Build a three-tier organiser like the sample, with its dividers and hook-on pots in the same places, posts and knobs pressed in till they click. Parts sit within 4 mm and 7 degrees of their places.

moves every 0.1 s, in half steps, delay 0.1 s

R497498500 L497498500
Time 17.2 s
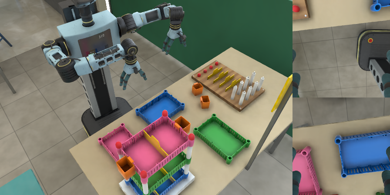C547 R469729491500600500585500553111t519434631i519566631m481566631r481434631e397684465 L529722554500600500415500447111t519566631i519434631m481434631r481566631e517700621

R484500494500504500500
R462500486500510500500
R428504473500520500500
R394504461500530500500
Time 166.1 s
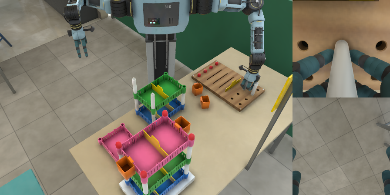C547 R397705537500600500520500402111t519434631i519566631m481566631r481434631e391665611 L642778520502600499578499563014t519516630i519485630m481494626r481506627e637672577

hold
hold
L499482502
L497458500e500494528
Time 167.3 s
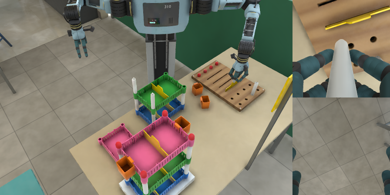C547 R397705537500600500520500402111t519434631i519566631m481566631r481434631e391665611 L617754515502600497595499532014t518515630i519485630m481494627r481506627e636669585

L347460483502560501500
L347460486502560501500
L347460489500562500500
L346460493500562500500e481490371
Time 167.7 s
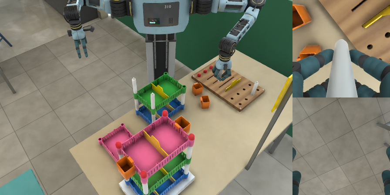C547 R396705537500600500520500402111t519434631i519566631m481566631r481434631e391665611 L591747512502600497600498497014t518515630i519485630m481494627r481506627e637668571

L347460499499562502500e466484361
L347460504502560501500e449476355
L349460509502560501500e429476354
L348460513502560501500e416474358
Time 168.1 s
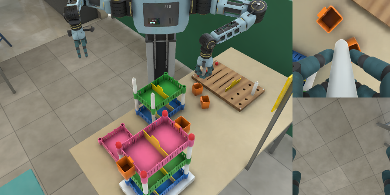C547 R396705536500600500520500402111t519434631i519566631m481566631r481434631e391665611 L564740512502600497592497462014t518515630i519485630m481494627r481506627e632666548

L347460517499562502500e398476367
L346460522499562502500e382476377
L349460524499560502500e369478392
L352460524502560501500e365478409
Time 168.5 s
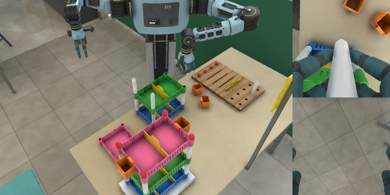C547 R396705536500600500520500402111t519434631i519566631m481566631r481434631e391665611 L538733514501600496573497432014t518515630i519485630m481494627r481506627e615662524

L363464523502554501500e371482430
L380468522500548503500e382486450
L412484517500536503500
L446504512500524503500
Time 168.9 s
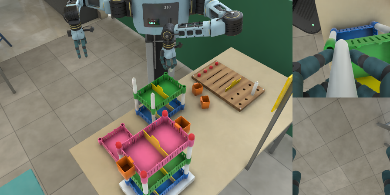C547 R396705536500600500520500402111t519434631i519566631m481566631r481434631e391666611 L515727517500600496548497412014t518515630i519485630m481494627r481506627e592658510

L476514506
hold
L499504502
hold
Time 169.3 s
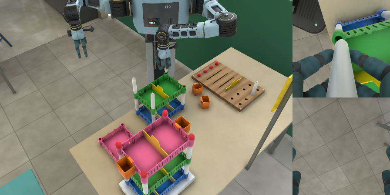C547 R396705536500600500520500402111t519434631i519566631m481566631r481434631e391665611 L510729518499600497542497409014t518515630i519485630m481494627r481506627e585659508

hold
L500510506500500503500
L502520507502500504500
L502530507
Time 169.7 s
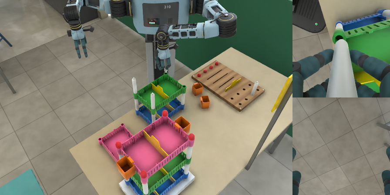C547 R396705536500600500520500402111t519434631i519566631m481566631r481434631e391665611 L510730518498600497542498409014t518515630i519485630m481494627r481506627e585660508

L502532504503500503500
L500534503
L502534501
L502532501
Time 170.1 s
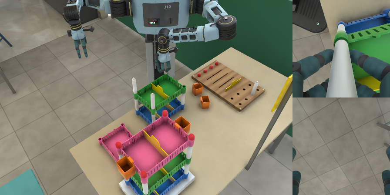C547 R396705536500600500520500402111t519434631i519566631m481566631r481434631e391665611 L510736519497600499542500409014t518515630i519485630m481494627r481506627e585663508

L503530503
L503530503
hold
L503528500
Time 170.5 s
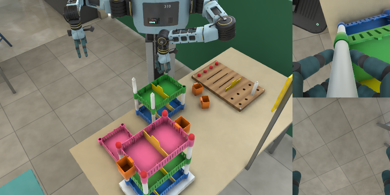C547 R396705537500600500520500402111t519434631i519566631m481566631r481434631e391665611 L510737519498600498542500409013t518515630i519485630m481494627r481506627e584664507

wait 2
L503518500t500495498i500507497m500502499r500498499
L503510500t500501500i500501500m500499500r500499500
L503504500t500502500i500498500m500498500r500502500
L503500500t500504500i500496500m500496500r500504500
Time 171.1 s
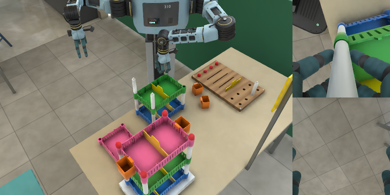C547 R396705537500600500520500402111t519434631i519566631m481566631r481434631e391665611 L510737519498600499541500409015t518516630i519485630m481493627r481507627e584664507

L502496501t500509501i500491501m500488502r500513502
L502490501i500490501m500486503r500514503
L502470501i500493501m500487503r500513503
L502444501i500497500r500509502
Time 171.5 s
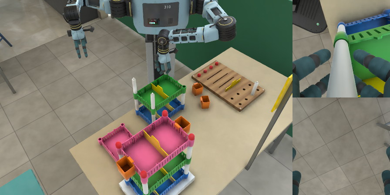C547 R396705536500600500520500402111t519434631i519566631m481566631r481434631e391666611 L510736519497600499542500409031t518524631i519477631m481483629r481516629e585664508

L502404501i500499500m500495501e508450506
L503376503e512434510
L509354502500498500500r500502500
L519350503500494500500
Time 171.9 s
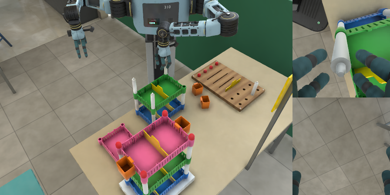C547 R396705536500600500520500402111t519434631i519566631m481566631r481434631e391666611 L510725519497600498542500409035t518526631i519474631m481476631r481524631e587657509

L550360500500484500500m500499500
L581382497501472498500
L617428494501458498500
L640474492501448498500e627506576
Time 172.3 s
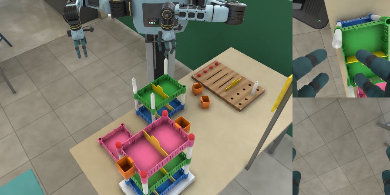C547 R396705536500600500520500402111t519434631i519566631m481566631r481434631e391665611 L516698518497600498549500413035t518526631i519474631m481475631r481526631e595647514

L651516491501444498500e634528592
L652540490501444498500e631544608
L651552491501446498500e615554621
L650556493503446497500
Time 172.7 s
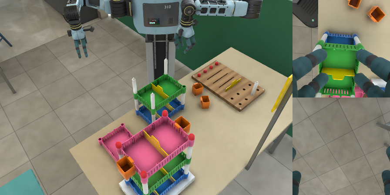C547 R396705536500600500520500402111t519434631i519566631m481566631r481434631e391665611 L541697516497600497573500432035t518526631i519474631m481474631r481526631e618650529

L650556493501444496500
L650556493501444496500
L650558493500444497500
L650558493500444497500
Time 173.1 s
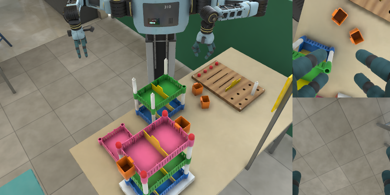C547 R396705536500600500520500402111t519434631i519566631m481566631r481434631e391665611 L566706514498600497591501459035t518526631i519474631m481474631r481526631e634661553

L650558493500444497500
L651556491500444497500
L651556491500446497500e495516593
L651556491500446497500e493512573
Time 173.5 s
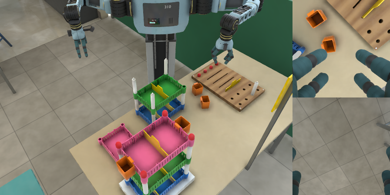C547 R396705537500600500520500402111t519434631i519566631m481566631r481434631e391665611 L592716512499600497600501491035t518526631i519474631m481474631r481526631e637666575

L651558491500444497500e491514550
L650558493501444498500
L651558491500444497500
L650558493501446496500
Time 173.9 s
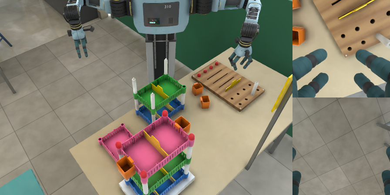C547 R396705537500600500520500402111t519434631i519566631m481566631r481434631e391665611 L614725511500600497598501519035t518526631i519474631m481474631r481526631e636668586

L647562493501446496500
L637568493500450497500
L607578494500460497500
L574586497500474497500
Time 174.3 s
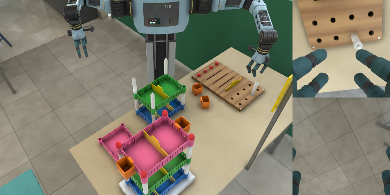C547 R397705537500600500520500402111t519434631i519566631m481566631r481434631e391665611 L639735509500600498587501550035t518526631i519474631m481474631r481526631e637668584

L538578501500486497500
L517562501
L505536504
L500516503
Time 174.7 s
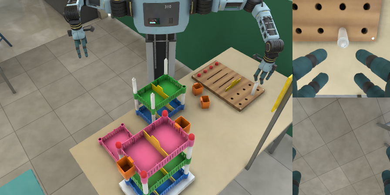C547 R397705536500600500520500402111t519434631i519566631m481566631r481434631e391665611 L652750508501600499578500562035t518526631i519474631m481474631r481526631e637668579

hold
hold
hold
L499522502
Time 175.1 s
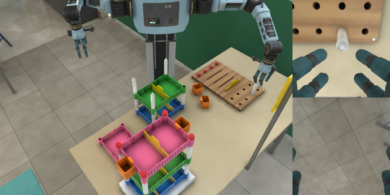C547 R397705537500600500520500402111t519434631i519566631m481566631r481434631e391665611 L652752508502600498578500563035t518526631i519474631m481474631r481526631e637668578

L499548502
L499576502
L499592502
L500594500
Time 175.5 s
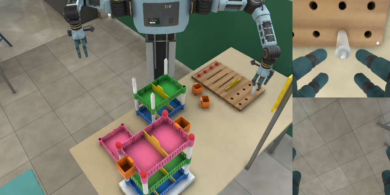C547 R397705537500600500520500402111t519434631i519566631m481566631r481434631e391665611 L652761508501600499578500563035t518526631i519474631m481474631r481526631e637668575

L500588500
L499570502
L500552503
L500528503
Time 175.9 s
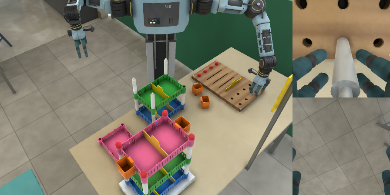C547 R397705536500600500520500402111t519434631i519566631m481566631r481434631e391665611 L652775508501600499578500563035t518526631i519474631m481474631r481526631e637670566

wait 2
L499500502
hold
Lt500494500i500506500m500505500r500495500
Lt500488500i500512500m500511500r500489500
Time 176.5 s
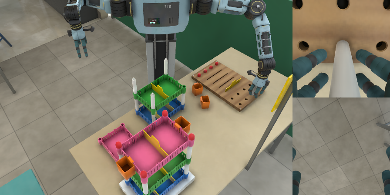C547 R397705537500600500520500402111t519434631i519566631m481566631r481434631e391665611 L652778508502600498578500563035t518526631i519474631m481474631r481526631e636671563

Lt500488500i500512500m500511500r500489500
Lt500494500i500505500m500504500r500495500
Lt501501499i500504500m500504500r500495500
Lt501495498i500505498m500503499r500497499
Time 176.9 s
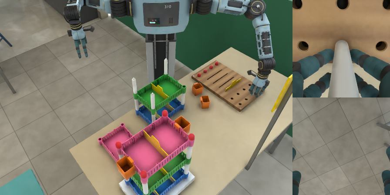C547 R397705537500600500520500402111t519434631i519566631m481566631r481434631e391665611 L652778508502600499578500563016t518517632i519484631m481484631r481517631e636671563

Lt500490497i500511496m500509497r500491497
Lt500486495i500515493m500514494r500487494
Li500515494r500488495
hold
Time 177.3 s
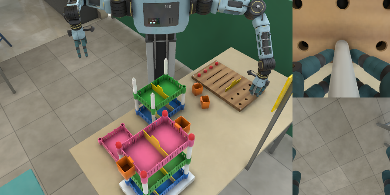C547 R397705536500600500520500402111t519434631i519566631m481566631r481434631e391665611 L652778508502600499578500562014t519516631i519485631m481492628r481508628e636671563

Lm500505498r500495498
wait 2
L499474502
L494448500500502500500
L476414498500512500500
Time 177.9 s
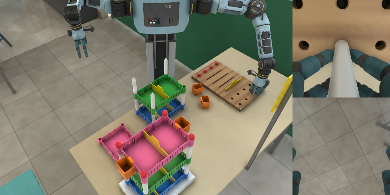C547 R397705536500600500520500402111t519434631i519566631m481566631r481434631e391665611 L652776508502600499578499562014t519516631i519485631m481494627r481506627e636671564

L449402496500524500500
L410422492500546500500
L377456488500562500500
L355486485501574498500
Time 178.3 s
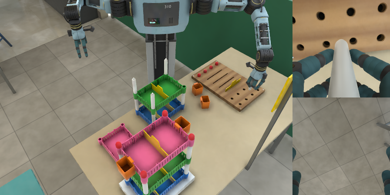C547 R397705537500600500520500402111t519434631i519566631m481566631r481434631e391665611 L642762507502600498588499548014t519516631i519485631m481494627r481506627e637668573

L350498486501576498500i501516493
L363502486500570500500
L383502490502560501500
L410502495502546501500
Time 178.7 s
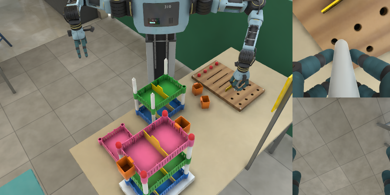C547 R396705536500600500520500402111t519434631i519566631m481566631r481434631e391665611 L617761504502600497600498506014t519516631i519485631m481494627r481506627e637668570

L436502496502534501500
L463500497499520502500
hold
hold
